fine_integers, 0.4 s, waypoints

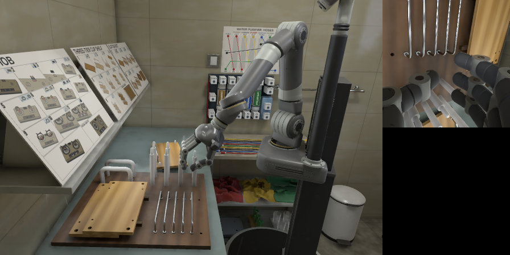R 386 396 187, 49 23 -84, 76 35 54, 18, tips 0 -22 176, 30 19 178, 0 19 178, -30 20 178. Camera 68 1226 647, 34 -88 -33, -93 -37 3
38629,39640,18715,14843,23210,6824,1767,0,-2159,17594,3034,1938,17823,0,1939,17831,-3034,1962,17848

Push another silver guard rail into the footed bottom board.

30240,50095,10522,15536,22889,6469,1773,0,-2171,17590,3034,1929,17820,0,1948,17827,-3034,2050,17844
